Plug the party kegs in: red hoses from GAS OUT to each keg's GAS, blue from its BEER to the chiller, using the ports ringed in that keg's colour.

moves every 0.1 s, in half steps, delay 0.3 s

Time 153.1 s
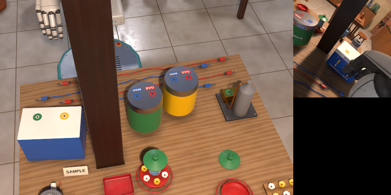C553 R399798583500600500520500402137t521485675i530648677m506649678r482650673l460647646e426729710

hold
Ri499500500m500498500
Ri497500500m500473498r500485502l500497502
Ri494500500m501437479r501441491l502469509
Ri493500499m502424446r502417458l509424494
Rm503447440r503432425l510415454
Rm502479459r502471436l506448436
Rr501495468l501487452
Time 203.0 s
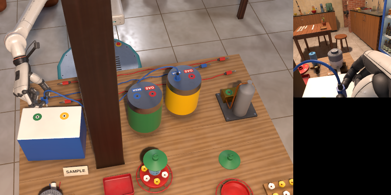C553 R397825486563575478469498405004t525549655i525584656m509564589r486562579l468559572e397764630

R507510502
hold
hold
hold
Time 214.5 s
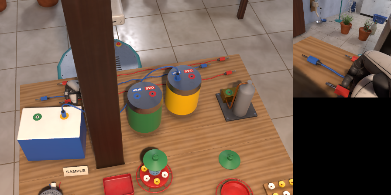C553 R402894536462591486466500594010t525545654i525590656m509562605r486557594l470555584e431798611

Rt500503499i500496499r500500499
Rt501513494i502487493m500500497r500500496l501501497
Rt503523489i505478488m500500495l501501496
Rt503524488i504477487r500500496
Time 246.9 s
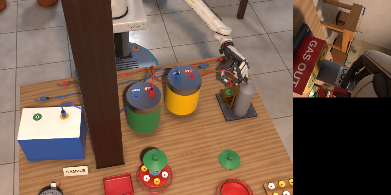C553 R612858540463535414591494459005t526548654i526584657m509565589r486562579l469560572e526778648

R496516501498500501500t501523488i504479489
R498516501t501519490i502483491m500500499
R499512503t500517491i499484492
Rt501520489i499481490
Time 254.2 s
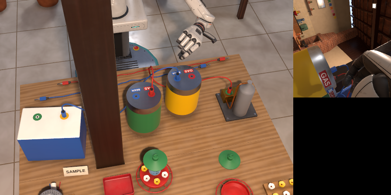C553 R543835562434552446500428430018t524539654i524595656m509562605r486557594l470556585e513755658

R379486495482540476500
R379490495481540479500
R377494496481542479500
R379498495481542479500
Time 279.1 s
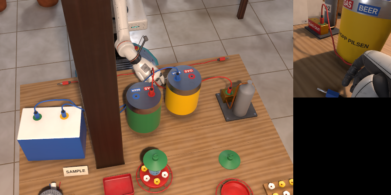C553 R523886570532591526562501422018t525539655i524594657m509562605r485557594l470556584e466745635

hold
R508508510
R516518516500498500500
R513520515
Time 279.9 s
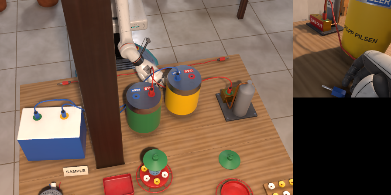C553 R526891572531591526562501422018t525539655i524594657m509562605r485557594l470556584e468747633

hold
hold
Rt500503500i500497500
Rt500505500i501495500
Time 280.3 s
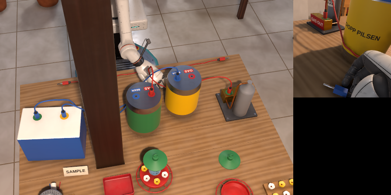C553 R526893572532591525562499422018t525539655i524594657m509562605r485557594l470556584e468748631

Ri501494500
Rt500503500i501494500
Ri500494500
Rt500502500i500494500
Rt500503500i500498500
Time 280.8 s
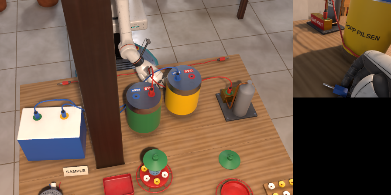C553 R526893573532591525562499422011t525544655i525589657m509562605r485557594l470556584e468748631

Rt500504498i501495497
Rt501515493i503485492m500500496r500501496l501500497
Rt503523488i505476486r500500496
Rt503525487i505475485m500500495r500500496l501501496
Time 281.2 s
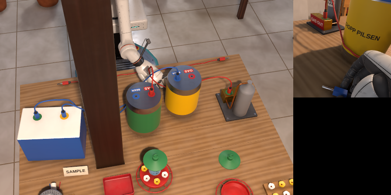C553 R526893573532591525562499422007t525545655i525585658m509562605r485557594l470556584e468748631

Rt503526487i505476486m500500495r500500496l501501496
Rr500500496
Rm500500496r500501496l500501497
Rm500500496r500501496l500501497
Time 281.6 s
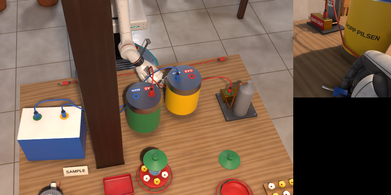C553 R526893573532591525562499422004t524547654i526582656m509562600r486557589l470557580e468748631

R499494503
R497476505502502499500m500500496r500501496l500501497
R495456510504504499500
R490446522511512496500m500501497r500501497l500501497
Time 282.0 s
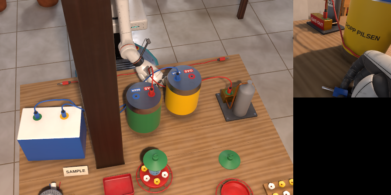C553 R526893573532591525562499422004t524547655i526581656m509562594r486558584l469558576e468748631

R485446537519518494500
R479452547525524492500m500502498r499502498
R477458552531530492500
R479462551534534489500
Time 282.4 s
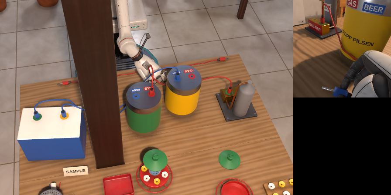C553 R525884576536589528557503418004t523547655i526581656m509563590r486559581l469559573e467743638

R481464546534534489500
R483464539536534488500
R486462530536534486500
R489458518537534484500
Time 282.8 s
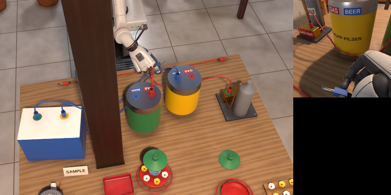C553 R521874587550578537537520409005t523547655i526581655m509565589r485560579l469559572e462736650

R489454506537532484500
R489448493537532484500
R489440480537532484500
R490436470537530484500
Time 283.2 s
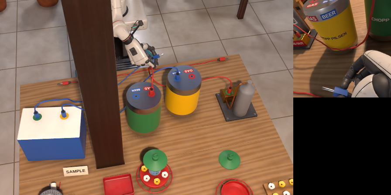C553 R519864593568562540515541410005t523547655i526581655m509565589r485560579l469559572e459732659

R487434460537528484500
R483434453539528485500
R480434450540530487500t506526486i505477487r500501500
R477438449539530490500
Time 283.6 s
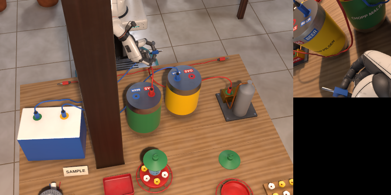C553 R518851588583542536501564423005t523547655i526581655m509565589r485560579l469559572e457731664

R475440447541530489500
R475446449541530489500
R475452449541530491500
R478456450541532489500
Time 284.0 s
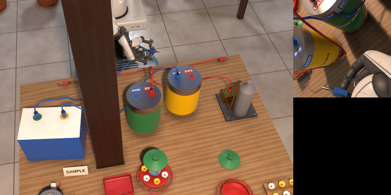C553 R514836576594525525492584447005t524547655i526581655m509565589r486561579l469559572e456731664

R478462452541532489500
R481468456540532487500
R484472457542532486500
R484478457541532485500
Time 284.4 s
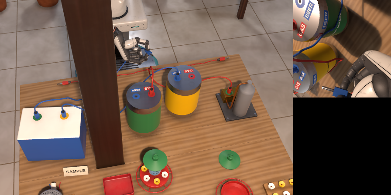C553 R509825564599513507489597479005t524547655i526581655m509565589r486561579l469559572e454732661

R484478457541532485500
R486482458541532485500
R488484458541532485500
R488486458541530483500
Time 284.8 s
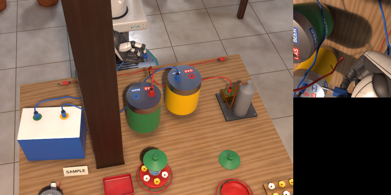C553 R505819553599505485497599513005t524547655i526581655m509565589r486561579l469559572e453734655

R488486458541530483500
R490488457543530482500
R490488457540530481500
R490488455540530481500
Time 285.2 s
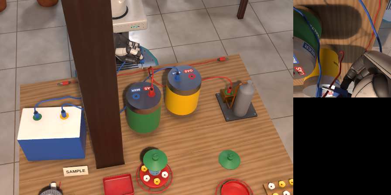C553 R503816541593503462515589543005t524547655i526581655m509565589r486561579l469559572e451736649

R489488453541528483500
R490486451541528483500t504527486i505476486
R490484451541530483500
R490484451539528483500
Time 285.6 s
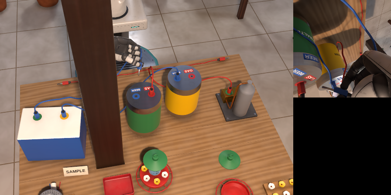C553 R500813530582507444538568563005t524547655i526581655m509565589r486561579l469559572e450740642

R492482448539528483500
R493482446539528483500
R494480449537526484500
R495484453533524485500
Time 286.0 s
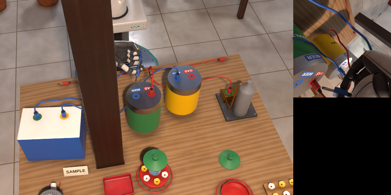C553 R498811517571518432558540571005t524547655i526581655m509565589r486561579l469559572e448744636

R497490457529524486500
R498500467524520488500
R498508475516514491500
R498518486508508493500
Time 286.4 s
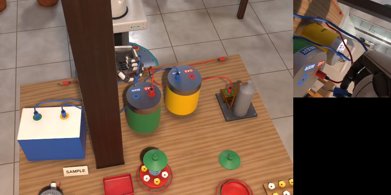C553 R496809505560532426574512566005t524547655i526581655m509565589r486561579l469559572e448749629

R498524494503504497500
R500514500
R501502502500502500500
hold
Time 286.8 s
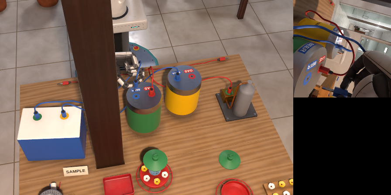C553 R496812500556537426580500560005t523547655i526581655m509565589r486561579l469559572e447753625

hold
hold
hold
hold
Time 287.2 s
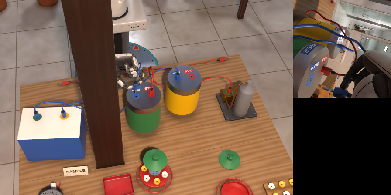C553 R496813500555537425581500559005t523547655i526581655m509565589r486561579l469559572e447753625

hold
hold
hold
hold
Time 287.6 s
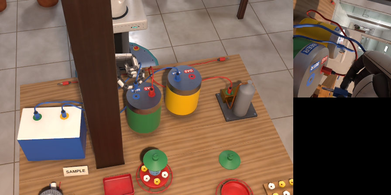C553 R496813500555537425581500559005t523547655i526581655m509565589r486561579l469559572e447753625

R499510503504500492500
R499524504508500487500
R499534503511500488500
R501532502508500491500
R501526502503500495500
R501520504
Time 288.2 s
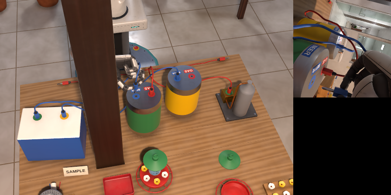C553 R496816500557537426581494559005t523547655i526581655m509565589r486561579l469559572e447755623

R499518504
R499518503
R500510500
hold
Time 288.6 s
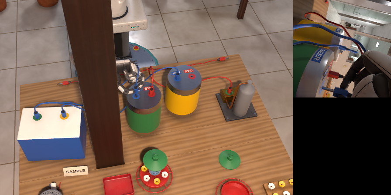C553 R496822500558537428580489559005t523547655i526581655m509565589r486561579l469559572e446758620

hold
R499502503
hold
R499506503
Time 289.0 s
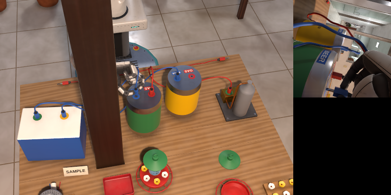C553 R496825500558537428580489559005t523547655i526581655m509565589r486561579l469559572e446759620

R498514501
R498518501t504525487i504477487m500499501l500500501
R498510501t503516492i502487493m500498506r500498503l500500503
R498500501t502502498i499502499m500499508r500497509l502496506
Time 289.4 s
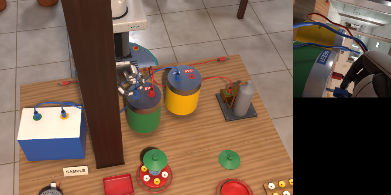C553 R496825501558537428580488559005t523547655i526581656m509565589r486561579l469559572e446759620

R498498501t501496500i498509501m500498512r500498508l502496510
Rt502495500i499509501m499500507r500499506l501498505
R499494503t501494500i499508501m499502505r500500503l500500503
R501488502t500498500i500502500m500500503r500500503l500500503
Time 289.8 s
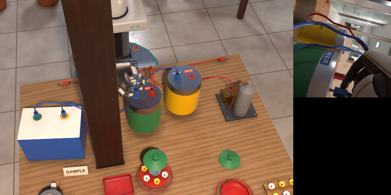C553 R496827500558537428580488559005t523547655i526583656m509563594r486559583l469558575e446760619

R502480499m500500503r500500503
R504472499t499508500i500495500m500499503r500499504l501500503
R503468501t500507500i500495500
R499474503t500504500i500495500
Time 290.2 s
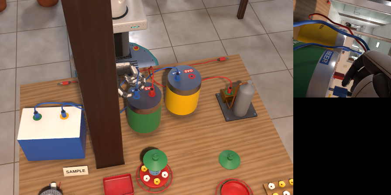C553 R496826500558537428580489559016t525541654i525593657m509563603r486558590l469556582e446759619

R499486503i500495500
Rt500501500i501495500
Ri501494500
R501500502t500503500i501494500
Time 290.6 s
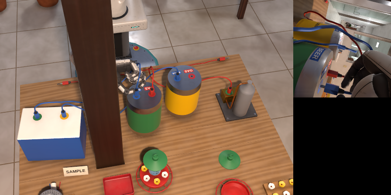C553 R496820500558537428580489559006t524548654i525588657m509562605r486557594l470555585e446758621

R499502503t500503500
R499504503t500504500
R499508503t500504500i500499499
R501514502t501504498i501493497m500500499r500501499l500500499
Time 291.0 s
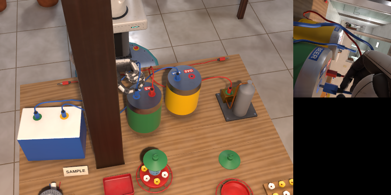C553 R496820500558537428580489559002t524549655i526582657m509562606r486557594l470555585e446758621

R501520504t502511494i502486493m500500495r500500496l500500496
R501528504t504515492i503482490r500500496l501500496
R501536504t505513494i503485492m500500495r500500496l501501496
R501542504t505511496i503486493m500500496r500500496l501501496
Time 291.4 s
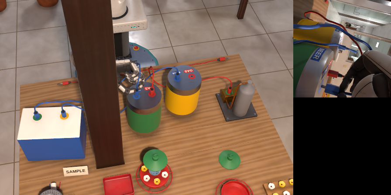C553 R496821500558537428580489559000t522553654i526580657m509562605r486557594l470555585e446758620

R501536504t505510496m500500496r500500496
R501528504t505509497i502488494m500500496r500501496l501501497
Rt504508497m500500496r500501496l500501497
R499522503t504507497i500490494
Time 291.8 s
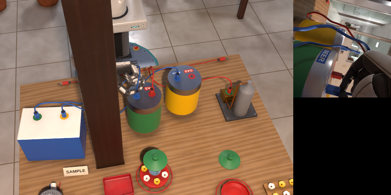C553 R496825500558536427580488559000t521554653i527579657m509562599r486557588l470556579e446760619

R498508501t504501499i500497497m500500503r500499502l501499502
R498496501t504492502i499507499m500500508r500499506l501498506
R498490501t504488503i499512500m500500506l500499505
R499488503t503488503i498512500m500500503r500500504l500499503
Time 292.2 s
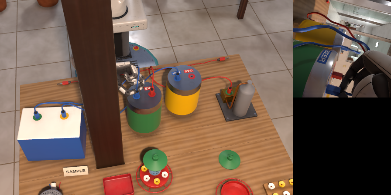C553 R496825500558537428580488559000t521554653i527579657m509562594r486558584l470558576e446760619

R501490502t501493500i499506500m500500503r500500505l500500503
Rt500499499r499500505
Rm500500503r499501505l500500503
Rm500500503r499501504
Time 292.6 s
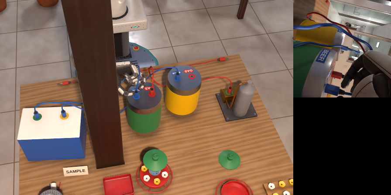C553 R496824500558538428580488559012t524543655i525590656m509562601r486556590l470556581e446759620

Rr500501503
Rr500501501
hold
R499496504r500501499
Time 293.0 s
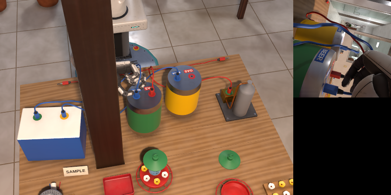C553 R496823500558537428580489559014t524542654i525592656m509561604r485557596l470555585e446759620

Rr500501499
Rr500500498
hold
Rr501500499
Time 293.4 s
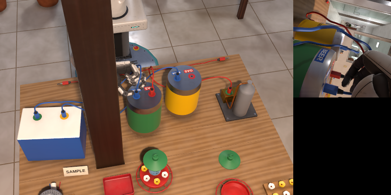C553 R496823500558537428580489559014t524542654i525592656m509561606r485557596l470555585e446759620

Rr501500499
hold
hold
hold
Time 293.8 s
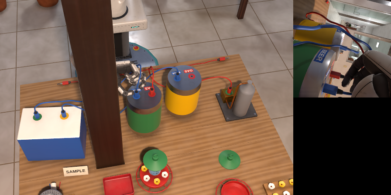C553 R496823500558537428580489559014t524542654i525592656m509561606r486557594l469555585e446759620

R486492515t499497500i499502500
R471482528496498501500r499500500
R466464532490494503500t500498500
R471452526487490506500i500501500
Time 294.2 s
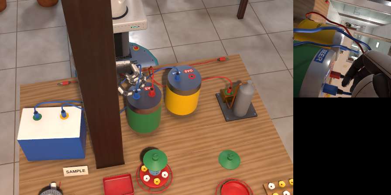C553 R496823500558537428580489559014t524542654i525592656m509561606r486557594l470555585e446758621

R483442518482486510500
R497436509476482516500
R514440504473478521500
R529446505472478524500
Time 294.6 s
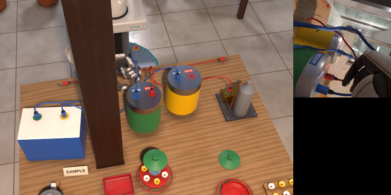C553 R490817506560534427578494562018t524539654i524594656m509561606r486557594l470555585e444754625

R545458510473478526500
R556466518473476528500
R564478528473474528500
R569490537474474530500
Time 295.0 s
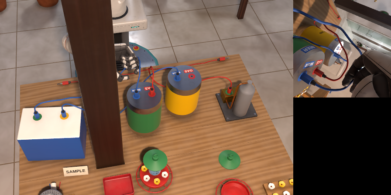C553 R492804507566528431567519572018t524539654i524594656m509561606r486557594l470555585e446751627

R573498544474474531500
R575506549473474532500
R572514554474472531500
R570520561474470531500
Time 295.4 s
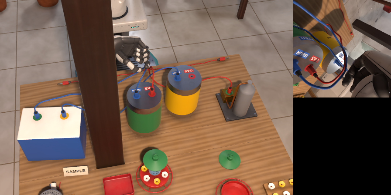C553 R506799513573529438545547576018t524539654i524594656m509561606r486557594l470555585e453747632

R567524563474470531500
R566526567474470531500
R562530568474468531500
R560534567476468529500
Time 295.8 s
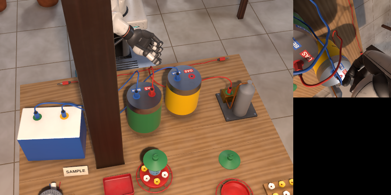C553 R523803525577535447516571569018t524539654i524594656m509561606r486557594l470555585e460740641

R557536566476466529500
R555538566475466527500
R554538564474466525500
R554540562474464525500
